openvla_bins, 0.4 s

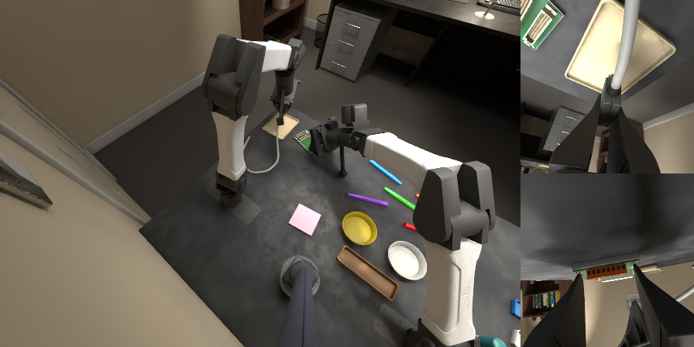R 213 -102 779, -44 -20 88, -82 48 -30, 58. L 85 -233 794, 13 18 98, -96 -24 17, 14. Camera 631, 0 -53 -85

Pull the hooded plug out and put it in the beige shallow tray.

128 128 128 128 128 128 196 128 129 130 128 127 128 31
